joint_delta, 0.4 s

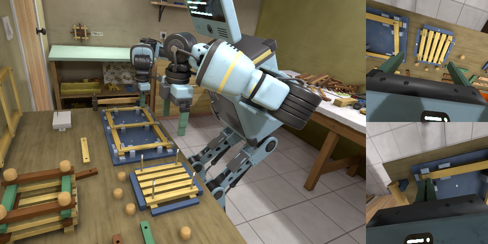R joints 130 38 -95 114 -83 89 -105, 457 -151 58, -4 -3 -100, 0 100 -3, 3. L joints 145 57 -90 100 105 -106 45, 499 329 209, 1 0 -100, 0 100 0, 110. Torso joints 314. Base. Camera 739 856 505, -41 -79 -45, -91 41 11

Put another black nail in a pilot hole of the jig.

R500499500501499500502498 L500500500500500500500500 B500500500
